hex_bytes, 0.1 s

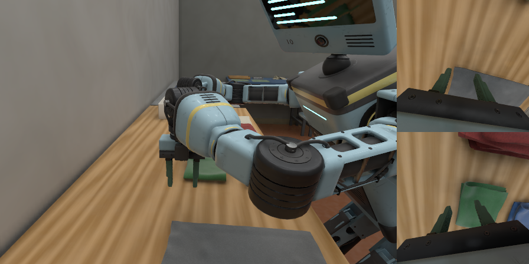R -26 341 950, 1 100 -1, 94 -1 33, 53. L -33 329 612, 0 100 0, 100 0 -2, 53. Base. Camera 441, 1 30 95, 100 -2 0

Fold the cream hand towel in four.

82D7CC7FB7FF7FC8E484185C7BA81780080080084D800800800
